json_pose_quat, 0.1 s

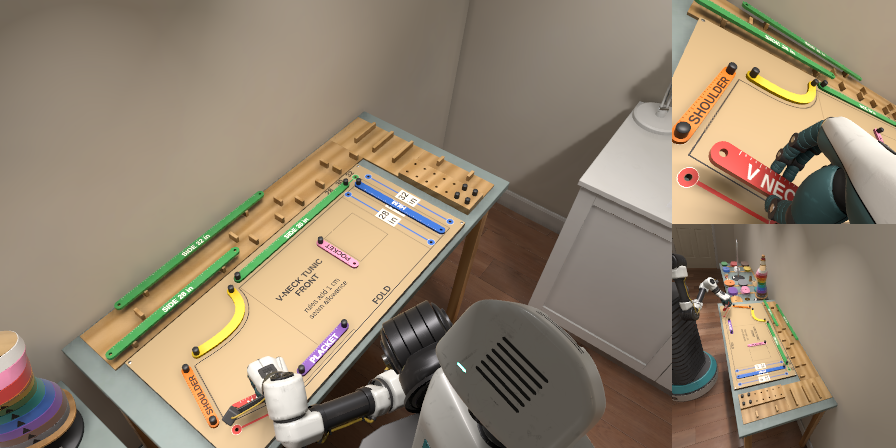R 246 -374 82, 0 -4 -100, 12 -99 4, 19, tips 15 29 124, 24 63 125, 6 63 125, -10 43 56, -22 42 51. Base. Camera 291 193 1248, -23 -62 -75, -94 35 0
{"arm": {"position": [0.246, -0.374, 0.082], "rotation": [0.018, 0.998, 0.060, 0.000], "gripper": 0.019, "thumb": [0.015, 0.029, 0.124], "index": [0.024, 0.063, 0.125], "middle": [0.006, 0.063, 0.125], "ring": [-0.010, 0.043, 0.056], "little": [-0.022, 0.042, 0.051]}, "base": [0.000, 0.000, 0.000]}

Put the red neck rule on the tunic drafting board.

{"arm": {"position": [0.245, -0.375, 0.082], "rotation": [0.017, 0.998, 0.060, 0.002], "gripper": 0.004, "thumb": [0.016, 0.043, 0.120], "index": [0.023, 0.055, 0.123], "middle": [0.006, 0.056, 0.122], "ring": [-0.010, 0.044, 0.056], "little": [-0.021, 0.042, 0.051]}, "base": [0.010, 0.009, 0.007]}
